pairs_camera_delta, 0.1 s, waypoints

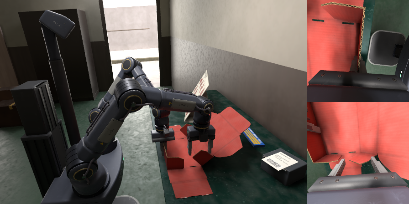R 207 221 857, 4 93 37, 99 -7 7, 79. L 54 258 971, 7 97 24, -99 9 -7, 3. Base. Camera 622, -6 -93 -37

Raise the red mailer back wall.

R: position x=-38 y=+5 z=-3 rotation rx=-0.3 ry=-0.5 rz=+1.3 grip=-1 | L: position x=+1 y=+7 z=+3 rotation rx=+0.0 ry=+0.1 rz=+0.0 grip=-3 | base forward=+0 left=+1 turn_left=+0.0
